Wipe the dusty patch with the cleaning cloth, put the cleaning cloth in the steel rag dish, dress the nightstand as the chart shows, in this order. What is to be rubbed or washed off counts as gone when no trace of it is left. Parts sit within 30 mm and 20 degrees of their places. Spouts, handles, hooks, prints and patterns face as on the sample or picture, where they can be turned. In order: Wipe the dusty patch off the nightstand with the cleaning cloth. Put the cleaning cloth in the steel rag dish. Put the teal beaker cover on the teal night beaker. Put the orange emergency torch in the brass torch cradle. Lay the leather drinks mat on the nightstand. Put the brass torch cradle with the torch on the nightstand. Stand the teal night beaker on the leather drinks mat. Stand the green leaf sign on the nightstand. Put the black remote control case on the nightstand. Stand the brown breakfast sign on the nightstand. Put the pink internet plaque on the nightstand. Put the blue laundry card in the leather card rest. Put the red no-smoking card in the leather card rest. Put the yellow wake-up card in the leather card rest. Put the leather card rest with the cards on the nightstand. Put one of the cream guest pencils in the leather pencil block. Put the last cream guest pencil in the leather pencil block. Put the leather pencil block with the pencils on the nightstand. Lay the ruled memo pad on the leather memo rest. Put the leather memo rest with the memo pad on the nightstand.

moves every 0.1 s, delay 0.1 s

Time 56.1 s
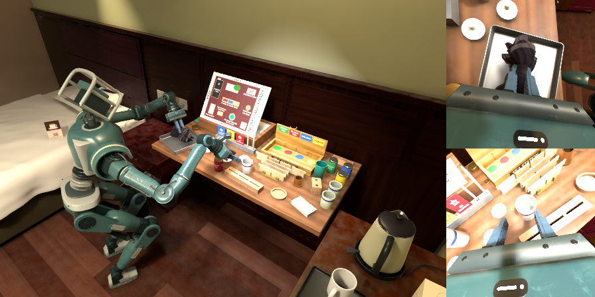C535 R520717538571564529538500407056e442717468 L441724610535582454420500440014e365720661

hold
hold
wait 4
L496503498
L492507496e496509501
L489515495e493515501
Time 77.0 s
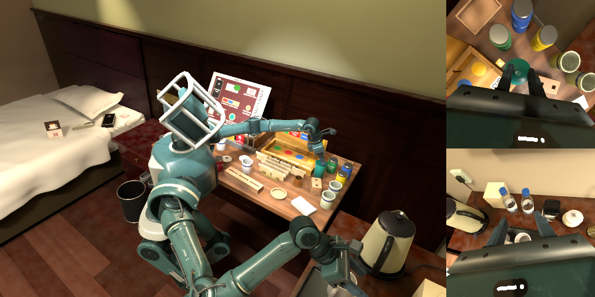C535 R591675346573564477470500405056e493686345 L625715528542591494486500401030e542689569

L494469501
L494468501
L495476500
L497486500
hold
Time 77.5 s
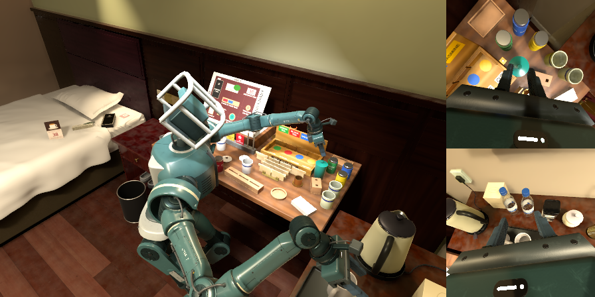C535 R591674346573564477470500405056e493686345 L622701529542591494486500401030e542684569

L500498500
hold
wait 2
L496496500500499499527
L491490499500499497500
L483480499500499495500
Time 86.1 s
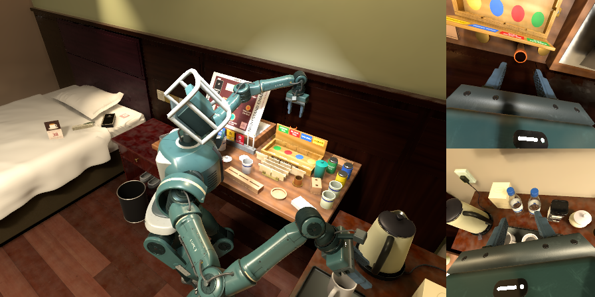C535 R596674354573564477470500405056e498686353 L602695602505600507421500561057e526657596

L502538502
L502535502
L502532502
L501525502
L501518502
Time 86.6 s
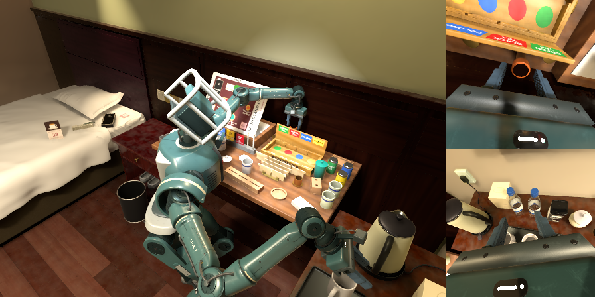C535 R596674354573564477470500405056e498686353 L603715604505600507421500561057e525662598

L500509501
hold
hold
L501500500500500500493
L501500500
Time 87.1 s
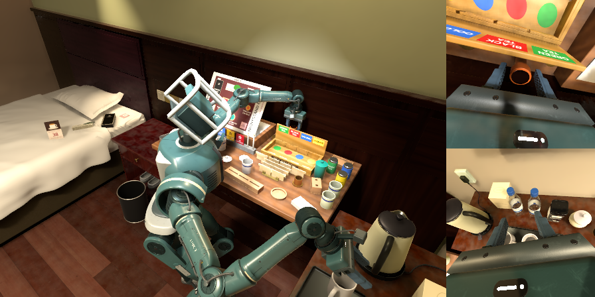C535 R596674354573564477470500405056e498686353 L603717604505600507421500561052e525663598

hold
L500500500500500500493
hold
L500500500500500500493
hold
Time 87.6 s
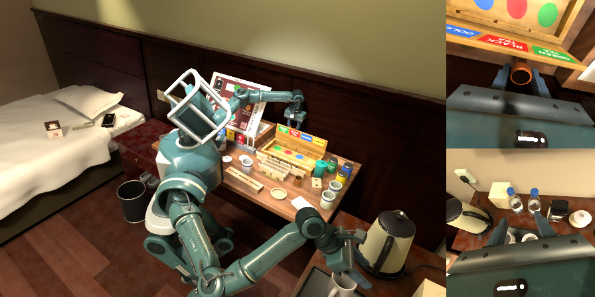C535 R596674354573564477470500405056e498686353 L603717604505600507421500561039e526663598

L499500500500500500493
hold
L500500500500500500493
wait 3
L500493499
L499486499
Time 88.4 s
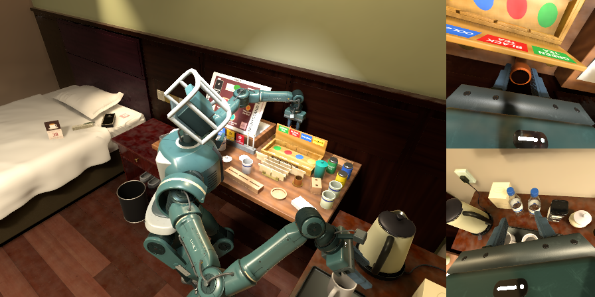C535 R596674354573564477470500405056e498686353 L603716604505600507421500561039e525663598

L499477498
L499471498
L499468499
L499468500
L500468500
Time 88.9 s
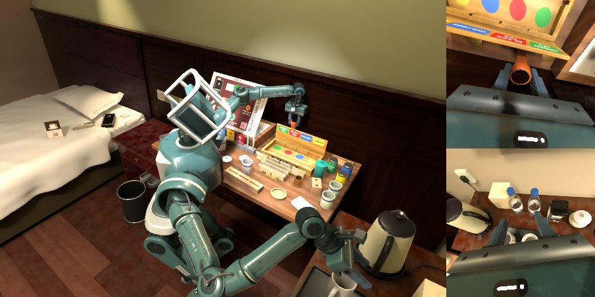C535 R596674354573564477470500405056e498686353 L603702603505600507421500561039e526659597

L500468499
L500467499
L500468500
L500468500
L499469499
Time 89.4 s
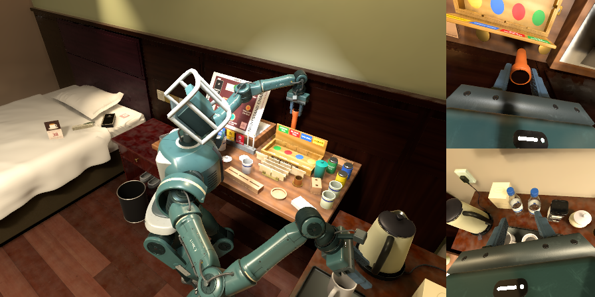C535 R596674354573564477470500405056e498686353 L603685603505600507421500561039e529652592

L497471497
L493475494e497486495
L489484487500499500500
L485492478500496500500
L485501467500492500500
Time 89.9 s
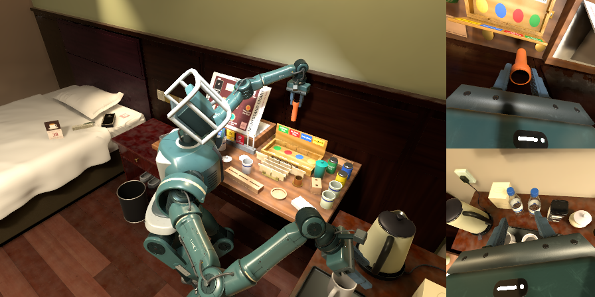C535 R596674354573564477470500405056e498686353 L598674597505600507420500559039e526647591

L488506456500487500500
L493511450500484500500
L497515447499482500500
L499518447499481500500e508496491
L500518447499481500500
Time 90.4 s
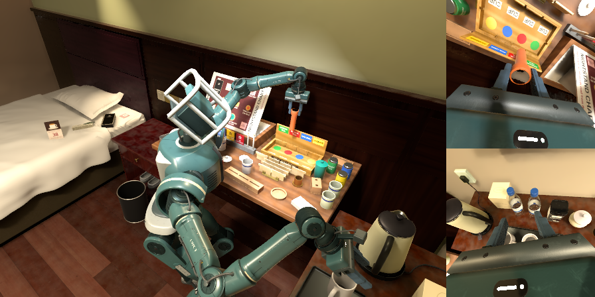C535 R596674354573564477470500405056e498686353 L595679575503600508407500538039e525647592

L499517447500481500500
L499517447500481500500
L500517447499480500500
L500517447499480500500e517493477
L500518447499481499500e517492475
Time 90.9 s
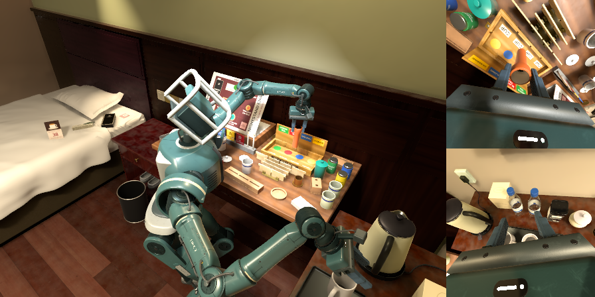C535 R596674354573564477470500405056e498686353 L594690544500600509400500499039e534644582

L499518447500481499500
L499517448500481500500
L500516450499482500500
L500516460499485500500
L499516472500489500500
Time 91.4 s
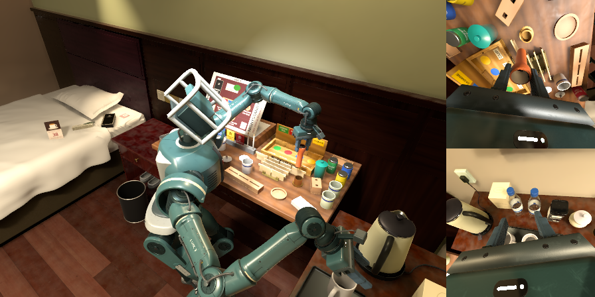C535 R596675353573564477470500405056e498686353 L594698520497600508405500470039e543643567

L500515484500494499500
L500513493
L500508498499499500500
hold
L500500500500500500500
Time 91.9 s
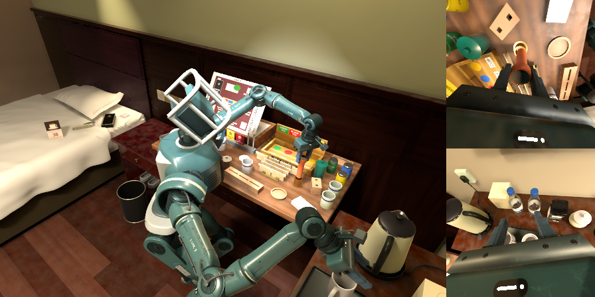C535 R596674354573564477470500405056e498686353 L594704514497600508407500462039e545645564

hold
hold
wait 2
L501499503
L501500505
L501503505e498498502
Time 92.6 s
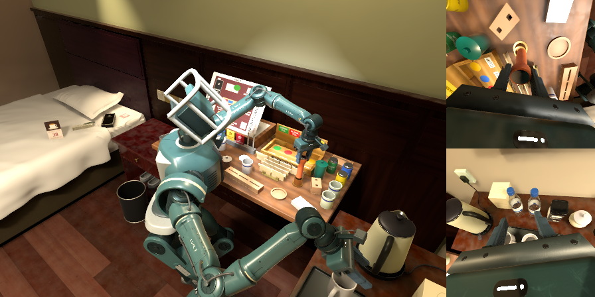C535 R596674354573564477470500405056e498686353 L594704515497600508407500462039e545645565

L500506502
L500507500
L500508500
L500508500
L500508500
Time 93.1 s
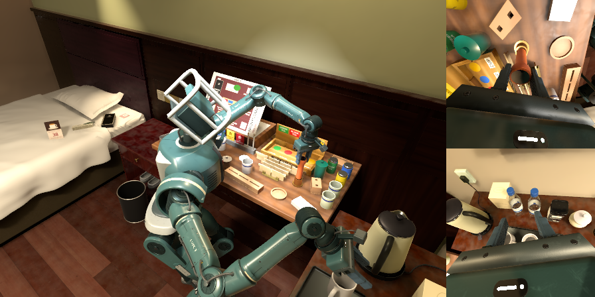C535 R596674354573564477470500405056e498686353 L594708515497600508407500462039e545646565

L500505500
L500502500
hold
hold
L500503500
L500507500
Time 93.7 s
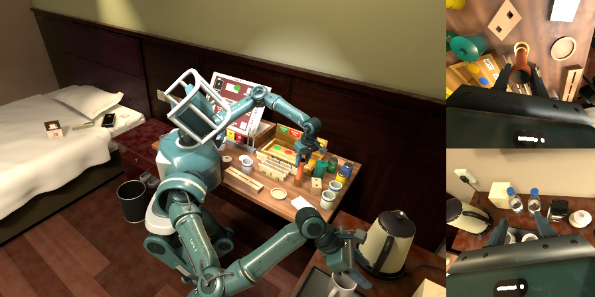C535 R596674354573564477470500405056e498686353 L594710515497600508407500462039e546646565

L500511500
L500512500
L500511500
L500509501500500500518
L500505500
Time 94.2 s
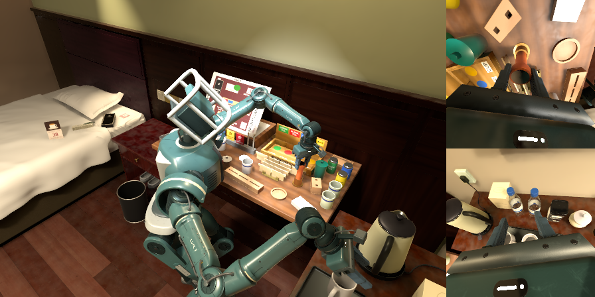C535 R596674354573564477470500405056e498686353 L594715515497600508407500462039e547649566

hold
hold
L500499500
L500493500
L500486500
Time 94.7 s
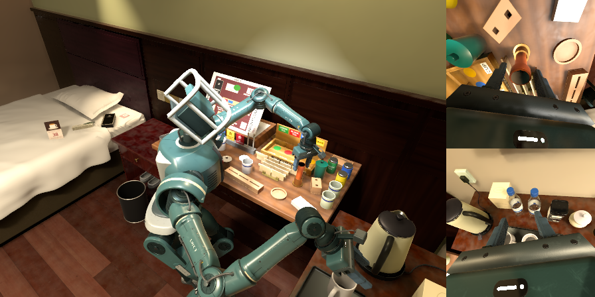C535 R596674354573564477470500405056e498686353 L594716515497600508407500462057e546649565

L500475499
L499469498500499500500
L497471496500497500500
L493480494500494500500
L488489491499490499500
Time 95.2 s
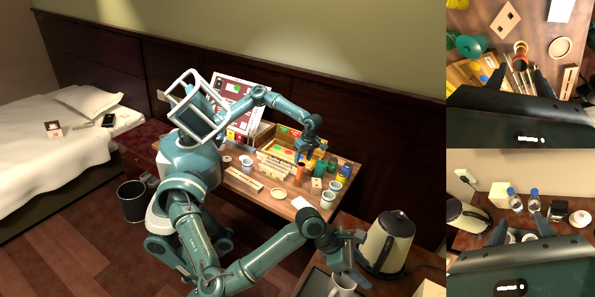C535 R596674354573564477470500405056e498686353 L593702514497600508409500458057e544644565

L483496487499486499537e494490500
L479501485499483499500e494490499
L478504484499481499500e495492499
L479508485499480499500e497495500
L481512486498480499500e498496499
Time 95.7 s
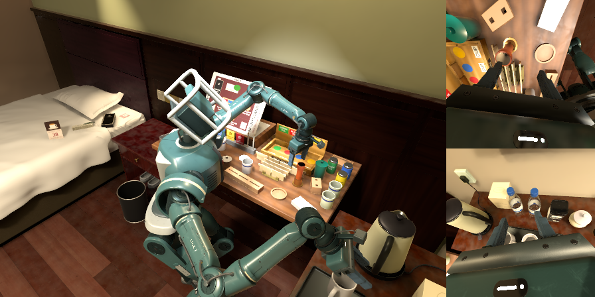C535 R596674354573564477470500405056e498686353 L584702507497600505424501435083e542639564

L483516487498481499500
L485519488499481499500
L486522489499480499500
L486524490499480499500
L486524491499481499500
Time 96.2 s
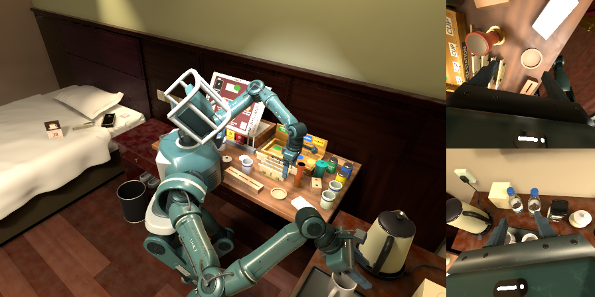C535 R596674354573564477470500405056e498686353 L574713500498600502455501411094e542639563

L487524490499481498500
L488522491499482498500
L489520492499484499500
L492514494499488499500
L495509496500492499500
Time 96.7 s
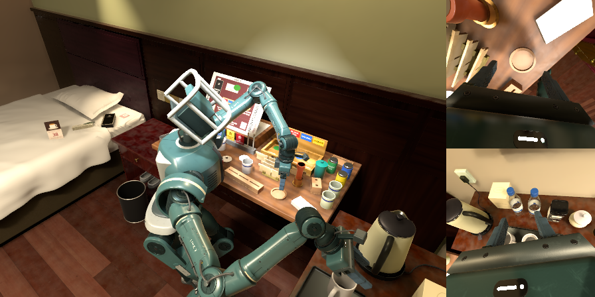C535 R596674354573564477470500405056e498686353 L568724496500600500483500401094e544639560

L497504498
hold
hold
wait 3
L500505500
L500511499
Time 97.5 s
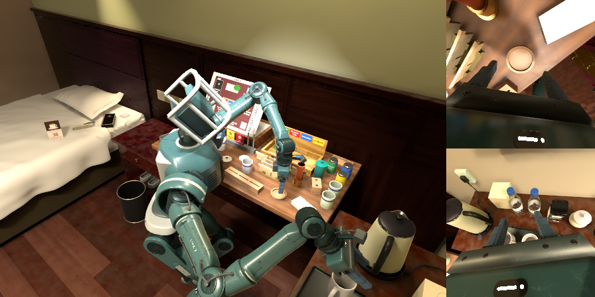C535 R596674354573564477470500405056e498686353 L568725495500600500486500401094e544639559

L500519499e509515501
L500524500
L500527500
L500525500499500500500e509518498
L500519500e507517502
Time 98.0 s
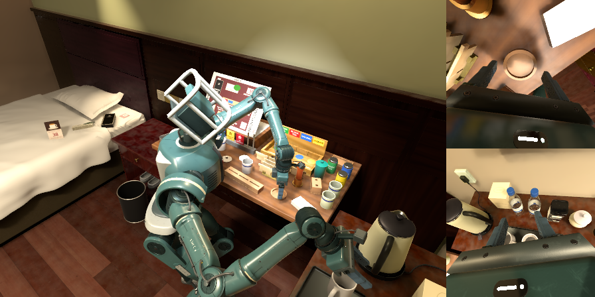C535 R596674353573564477470500405056e498686353 L568737495500600500486500401094e549647558

L500513500e505514502
L500506500500500500500e503508501
L500502500
L500501500500500500492
hold
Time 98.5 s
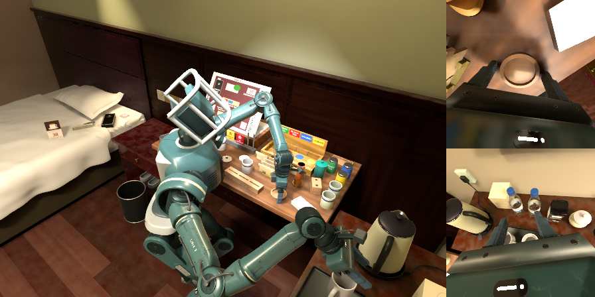C535 R596674354573564477470500405056e498686353 L568741495500600500486500401094e550651559

hold
hold
hold
L500501500500500500492
hold
L500501500500500500492
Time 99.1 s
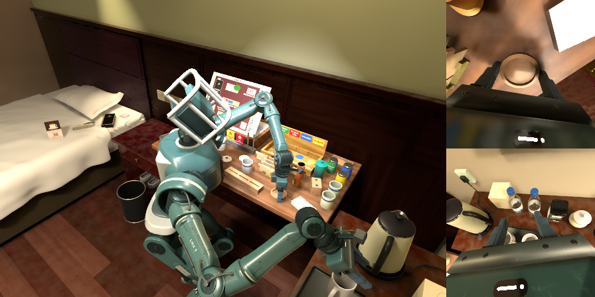C535 R596674354573564477470500405056e498686353 L568741495500600500486500401076e550651559

hold
L500501500500500500492
hold
hold
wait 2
L500495500
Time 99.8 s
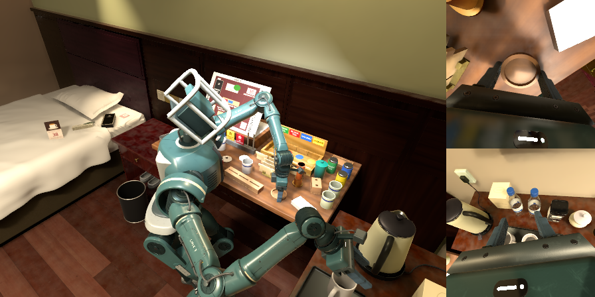C535 R596674354573564477470500405056e498686353 L568741495500600500487500401075e550651559

L500488500
L500476502
L500469505
L500467514
L499471525
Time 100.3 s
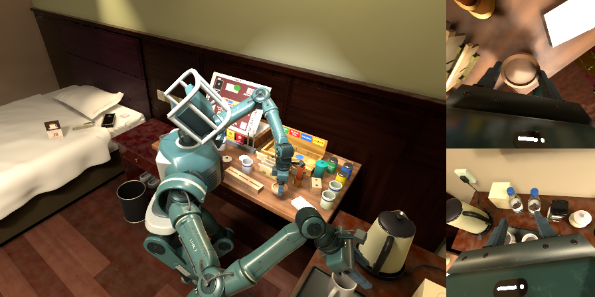C535 R596674353573564477470500405056e498686353 L568729497500600500486500401075e546646564

L498472536
L498473544
L498472547e469497540
L497472548
L497472548
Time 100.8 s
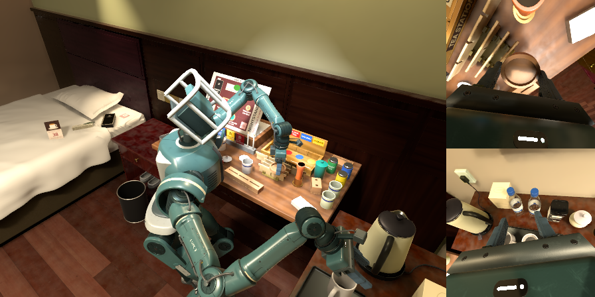C535 R596674354573564477470500405056e498686353 L566712522501600499486499401075e531644585

L497473547e472516535
L498475544e476519529
L499478539e478514522
L499484529
L500490518
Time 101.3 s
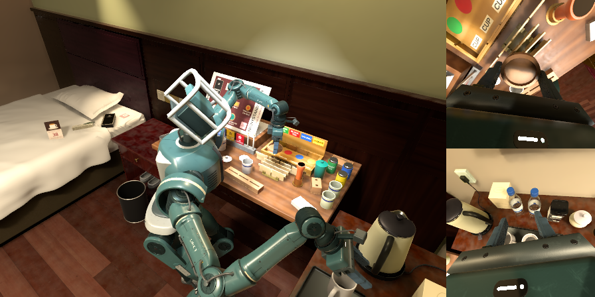C535 R596674354573564477470500405056e498686353 L565701541500600499486499401075e518652599

L500495508
hold
L500500500
hold
hold
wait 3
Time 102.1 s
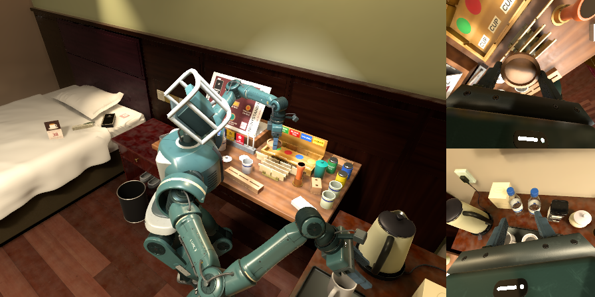C535 R596674354573564477470500405056e498686353 L565701543500600500486500401075e517652600

B493499505
B482497514
B469494525
B457492533
B447490540
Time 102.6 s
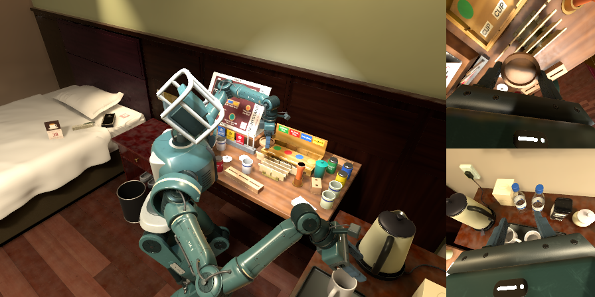C535 R591675364574565483477500403056e495686355 L546701550500600500494500400075e498652602

B441489546
B437488549
B436487550
B438487549
B442488546
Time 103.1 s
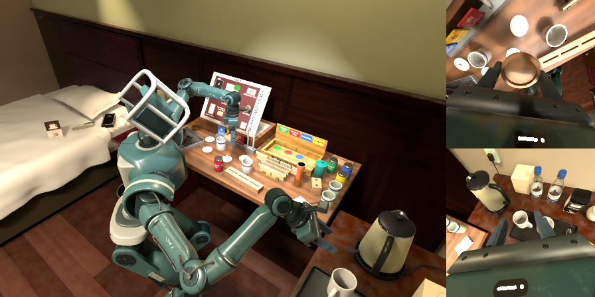C535 R576674385576564496495500400056e483686359 L498700560501600500512499401075e443652604

B449490540
B459493532
L501501500500500501500 B470495524
B482497514
B494499506
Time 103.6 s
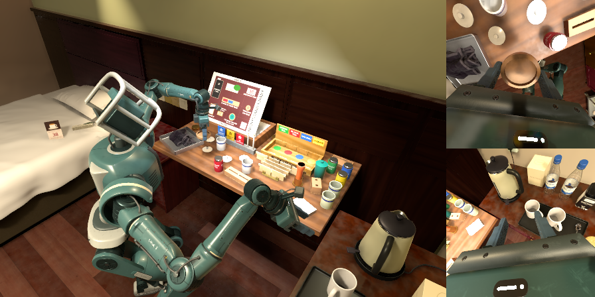C535 R567674395577564503504500400056e476686361 L474701562500600500521499402075e409652600

L502500500 B501504503
B503509506
B503514511
B504518516
B505523519
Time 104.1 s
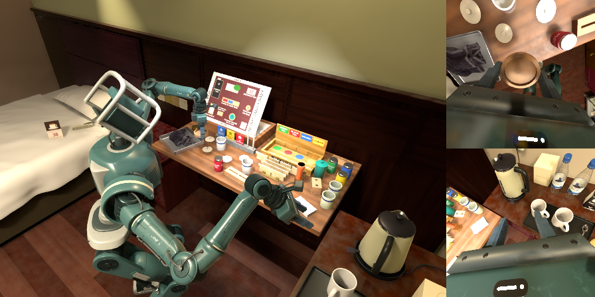C535 R570674408576564506508500400056e480686369 L471700572500600500525500403075e405652605

B505527522
B505530525
B506533528
B507536530
B507537532
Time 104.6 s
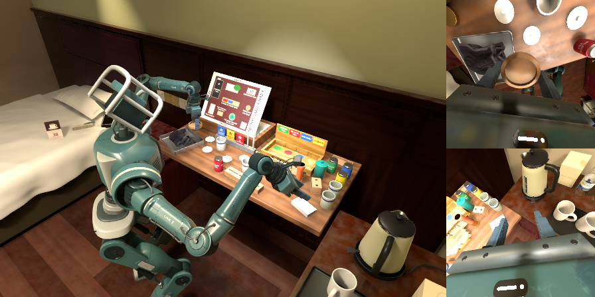C535 R574675439575564513517500401056e488686394 L461700593500600500533500406075e392652622

B507538532
B507538532
B508538531
B508537531
B507535530
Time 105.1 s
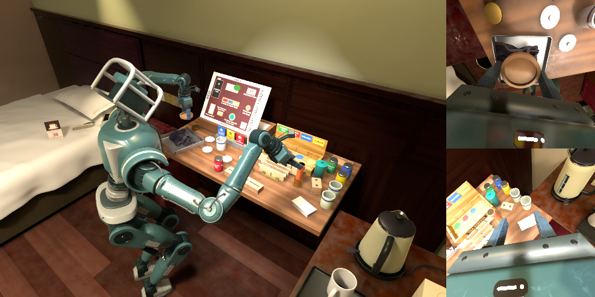C535 R575674485573564522529500404056e495686425 L443701623500600499545499411075e373652641

B506532528
B506530525
B505526521
B504522518
B503517515
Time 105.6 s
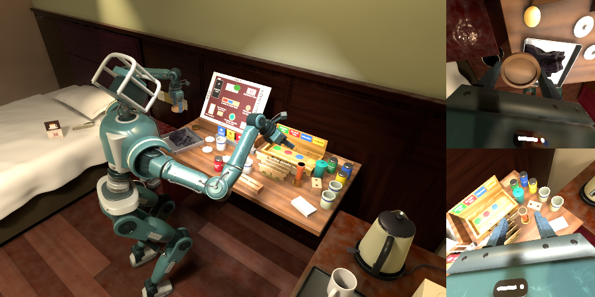C535 R573674513571564528537500407056e498686449 L429701640500600499552499415075e357652653

B503513511
B502508507
hold
hold
hold
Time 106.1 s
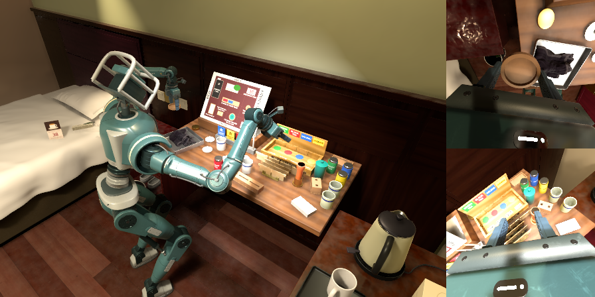C535 R572674519571564529538500408056e498686456 L427700643500600500554500416075e353652656

hold
hold
hold
L500501500
L497505502
L492511506
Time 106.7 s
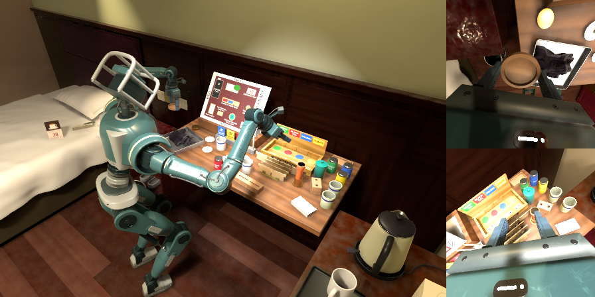C535 R572675519571564529539500408056e498686455 L426702644500600500554500416075e353653656

L485521511500501500500
L479531516500502500500
L474539519500502500500
L471542521500502500500
L471543521500502500500
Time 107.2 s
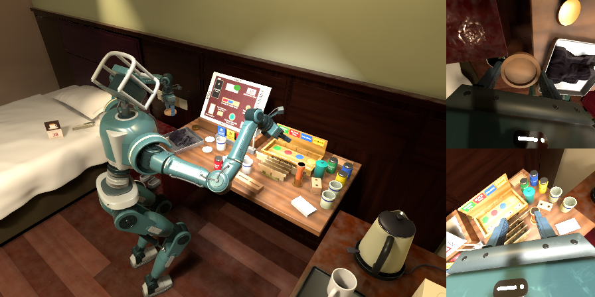C535 R572674519571564530539500408056e498686455 L415718652500600499551499414075e340667656

L471543521500502500500
L470543521501502501500
L470543522501502500500
L471543522500502500500
L471543522500502500500e480513488
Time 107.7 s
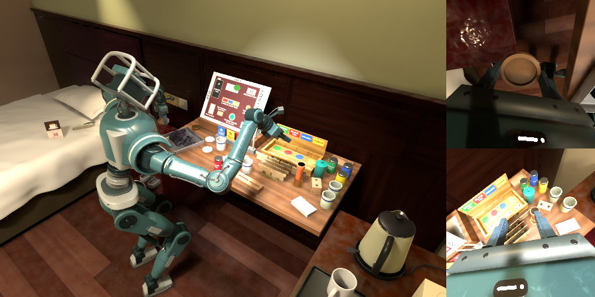C535 R572674519571564530539500408056e498686455 L400741663500600499548499412075e326682650

L471543521500502500500e484505490
L470543521501502500500
L470543521501502500500
L471542521501503500500
L471542521e500495502
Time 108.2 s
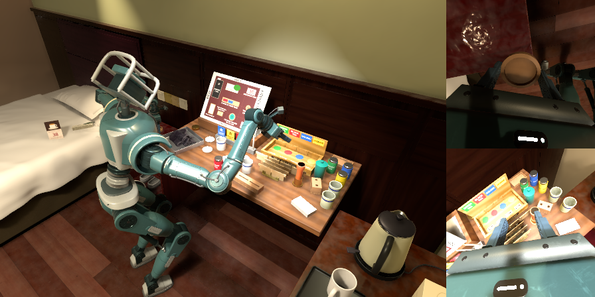C535 R572674519571564529539500408056e498686455 L384764675500600500544500410075e320684646

L471543522500502500500e506493505
L471543521500502500500e510496509
L472542521500502500500e514498510
L471542521500502500500
L472542521501502500500
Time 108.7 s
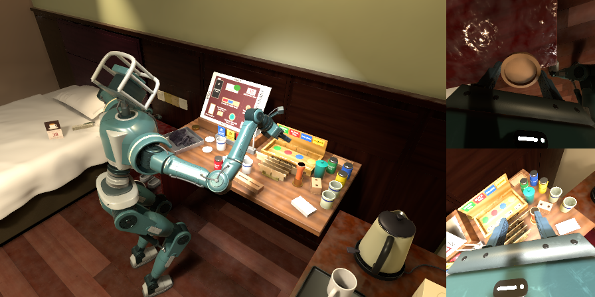C535 R572674519571564529539500408056e498686455 L367789687500600499541499409075e326682650

L473539520501502500500e523509512
L476535518501502500500e522514509
L483526513e516514506
L489516507500501500500
L495507503
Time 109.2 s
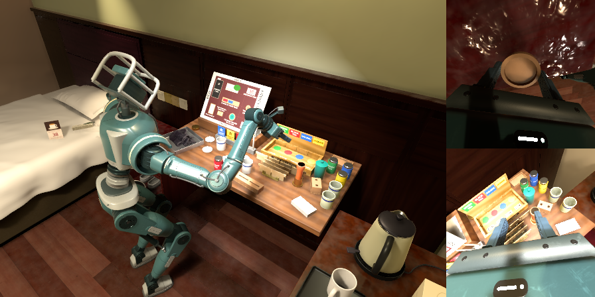C535 R572674519571564529539500408056e498686456 L358803694500600500539500408075e336688655

hold
hold
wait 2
L498504501
L497509502
L497517502
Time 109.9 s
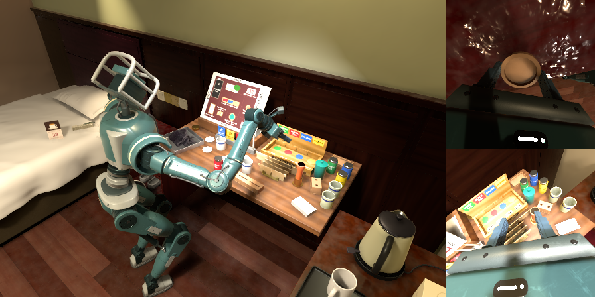C535 R572674519571564529539500408056e498686455 L357805695500600500539500408075e337689656

L498522501
L498523500
L499521500
L500515500
L500510500
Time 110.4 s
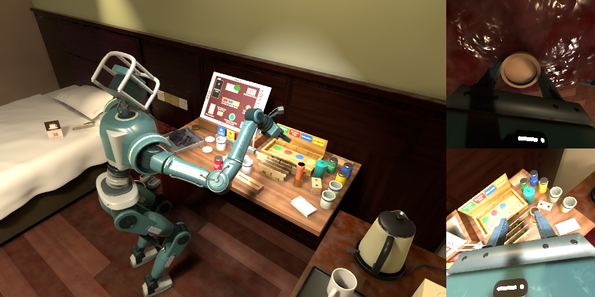C535 R572674519571564529539500408056e498686455 L356815695500600500538500408075e344698656

L499505500
hold
hold
L500504500500500500518
hold
